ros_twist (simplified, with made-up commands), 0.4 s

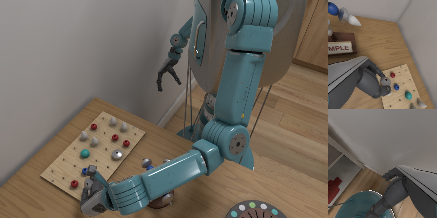R 195 -227 562, -16 77 -61, 78 -28 -56, 96, tips 15 -12 123, 21 106 124, 4 106 125. L 493 438 844, 25 -85 -45, -54 -51 66, 14, tips 15 -26 124, 15 -67 125, 7 -45 64. Base. Camera 333 858 1598, -7 -67 -74, -99 10 0

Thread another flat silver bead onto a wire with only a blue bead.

right_twist: {linear: {x: 0.000, y: 0.000, z: 0.000}, angular: {x: 0.00, y: 0.00, z: 0.00}}
right_gripper: {position: 0.096}
right_thumb: {thumb_x: 0.000, thumb_y: 0.000, thumb_z: 0.000}
right_index: {index_x: 0.000, index_y: 0.000, index_z: 0.000}
right_middle: {middle_x: 0.000, middle_y: 0.000, middle_z: 0.000}
left_twist: {linear: {x: -0.100, y: 0.070, z: 0.010}, angular: {x: -0.39, y: 0.59, z: 0.24}}
left_gripper: {position: 0.000}
left_thumb: {thumb_x: 0.000, thumb_y: 0.000, thumb_z: 0.000}
left_index: {index_x: 0.000, index_y: 0.000, index_z: 0.000}
left_middle: {middle_x: 0.000, middle_y: 0.000, middle_z: 0.000}
cmd_vel: {linear: {x: 0.000, y: 0.000}, angular: {z: 0.000}}
